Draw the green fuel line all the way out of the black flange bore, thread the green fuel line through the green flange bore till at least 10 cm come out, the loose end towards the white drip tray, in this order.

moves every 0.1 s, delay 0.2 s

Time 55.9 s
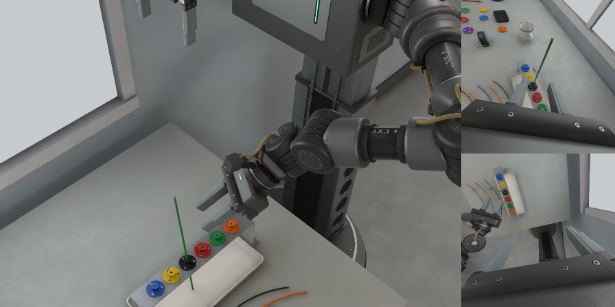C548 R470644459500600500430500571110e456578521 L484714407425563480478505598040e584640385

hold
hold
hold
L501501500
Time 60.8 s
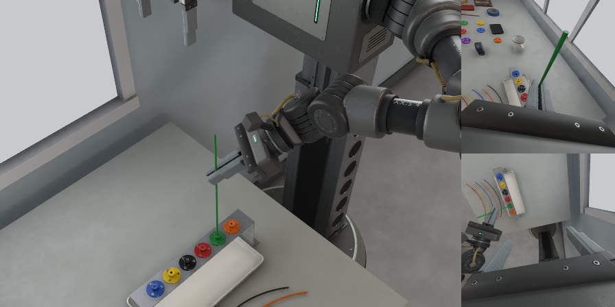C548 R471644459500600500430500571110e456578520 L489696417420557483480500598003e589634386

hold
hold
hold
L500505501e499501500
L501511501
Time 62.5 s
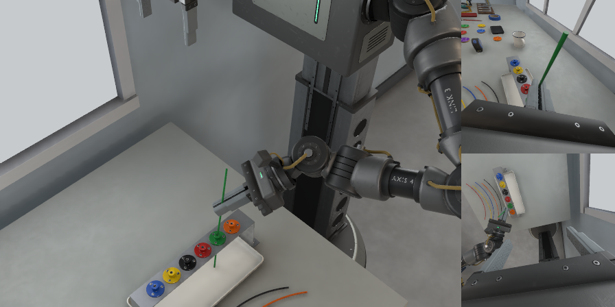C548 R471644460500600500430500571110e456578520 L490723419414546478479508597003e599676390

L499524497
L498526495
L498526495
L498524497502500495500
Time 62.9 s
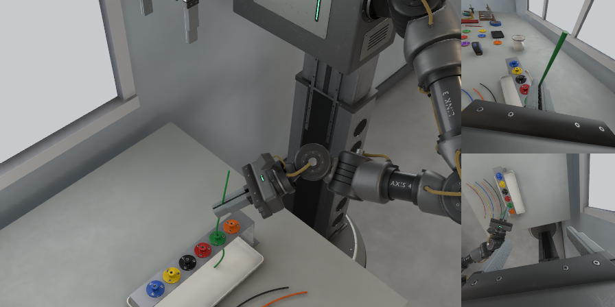C548 R471643461500600500430500571110e456578520 L490726420412542477479510597003e600682393

L499520499503500495500
L498512499503500496500
L499508499
hold
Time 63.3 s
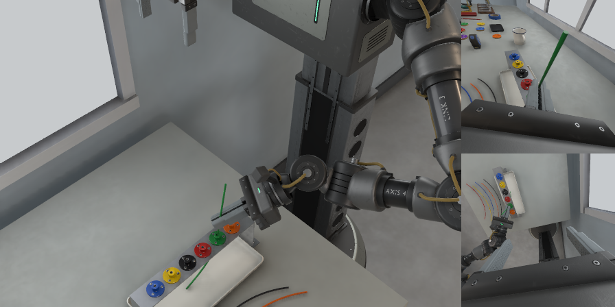C548 R471644459500600500430500571110e456578520 L490733418414545477479509597003e599684393

hold
hold
hold
L499503500501500499515
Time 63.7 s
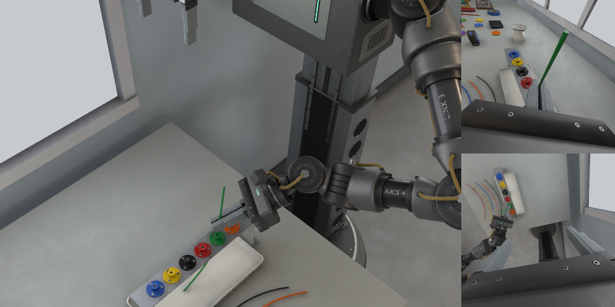C548 R471643460500600500430500571110e456578520 L489734418414547478479508597003e599683393

hold
hold
hold
L502498501500501500505
L505496503
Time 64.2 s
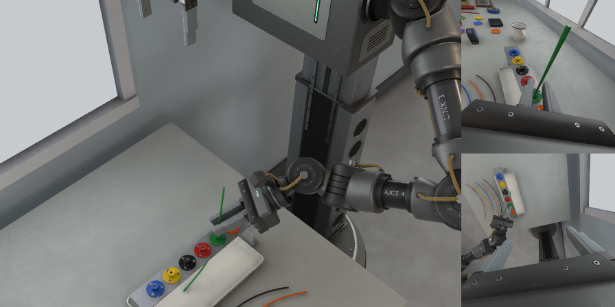C548 R470644459500600500430500571110e456578520 L489735417415548478479507597018e598683393

L512492504500500500515
L519487505
L526480506500500500523
L530474508
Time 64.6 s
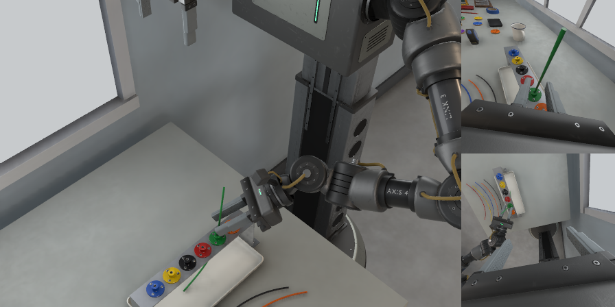C548 R470644460500600500430500571110e456578520 L491734418415548478479507598037e600682393

L530471508500500500523e528484501
L525472507e523484501
L517478505500500500507
L510485502
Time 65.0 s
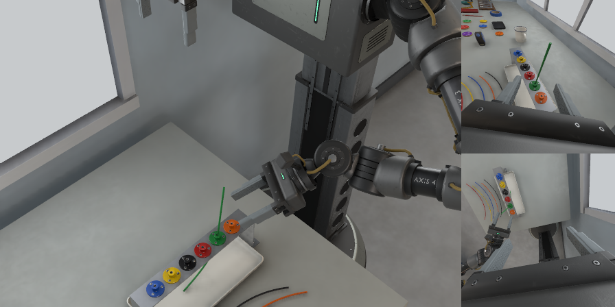C548 R471644459500600500430500571110e456578520 L503724421415548478479507598073e612678393

L505491501
hold
hold
hold
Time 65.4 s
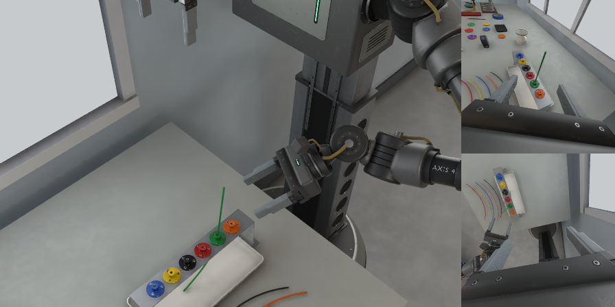C548 R470644459500600500430500571110e456578520 L508717423415548478479507598080e617673394

hold
hold
hold
hold
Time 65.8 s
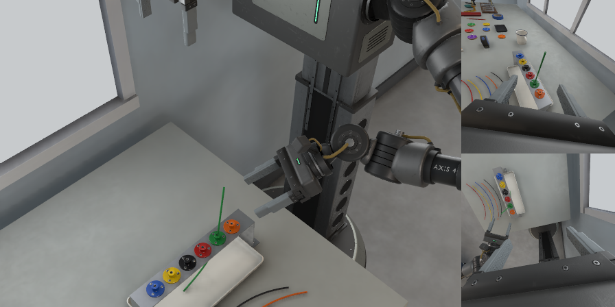C548 R471644459500600500430500571110e456578520 L508717423415548478479507598080e617673394

hold
hold
hold
hold
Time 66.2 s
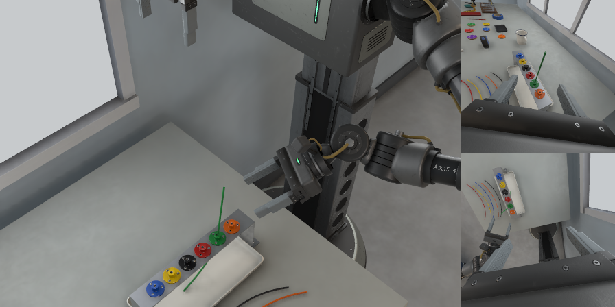C548 R471644459500600500430500571110e456578520 L508717423415548478479507598080e617673394

done
